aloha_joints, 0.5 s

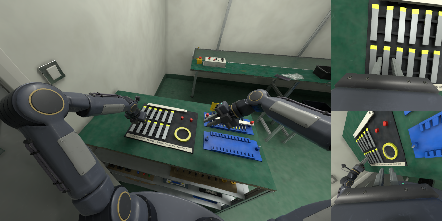R joints 29 29 45 93 1 61 30, 474 -87 179, 1 67 -75, -32 -71 -63, 15. L joints 21 22 15 108 -40 33 17, 498 291 50, 34 -1 -94, -3 -100 0, 27. Torso joints 499. Base. Camera 52 20 636, 69 17 -70, 24 -97 0
[0.369, 0.383, 0.268, 1.887, -0.702, 0.583, 0.303, 0.24, 0.499, 0.501, 0.789, 1.621, 0.024, 1.064, 0.525, 0.14, 0.499, 0.000, 0.000, 0.000]

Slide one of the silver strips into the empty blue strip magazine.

[0.359, 0.423, 0.230, 1.906, -0.750, 0.523, 0.341, 0.00, 0.499, 0.500, 0.789, 1.621, 0.024, 1.064, 0.525, 0.14, 0.499, 0.000, 0.000, 0.000]
